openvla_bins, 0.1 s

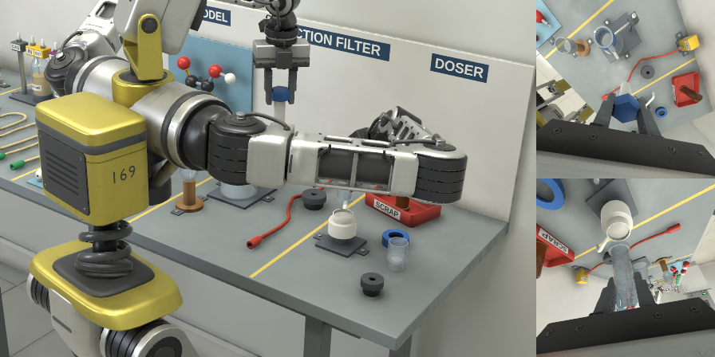R 149 -14 1709, -45 38 81, -80 25 -55, 30. L 25 -169 1765, -2 90 43, 99 -5 15, 36. Base. Camera 884, 3 -90 -43

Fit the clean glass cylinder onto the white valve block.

128 131 129 129 126 127 45 128 128 128 128 128 128 0 128 128 128
